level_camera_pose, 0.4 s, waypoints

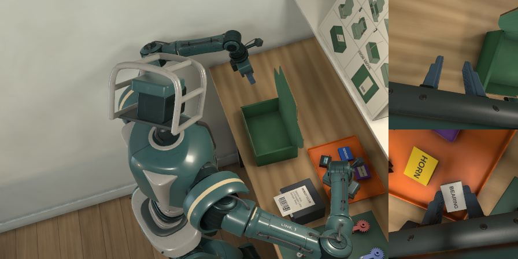R 260 1570 818, 13 98 15, 77 -1 -63, 34. L -11 1469 1290, 25 97 0, 19 -5 -98, 35. Base. Camera 1591, -13 80 58, 99 16 0
R565892454513598515577499437034 L497867572525597500519495402035 B500500500

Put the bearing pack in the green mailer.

R547863460515598514572499430023
